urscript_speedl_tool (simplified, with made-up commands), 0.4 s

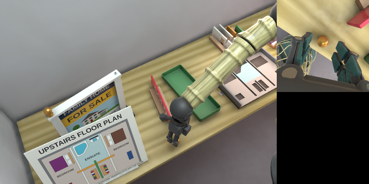R 106 1072 515, -1 100 -1, 65 1 76, 58. Base. Camera 1144, -5 81 58, 100 6 0

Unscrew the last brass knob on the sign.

speedl(in_tool([0.014, -0.012, -0.228, 0.00, 0.01, 0.65]), a=5)
rq_move(122)
set_base([0.000, 0.000, 0.000])
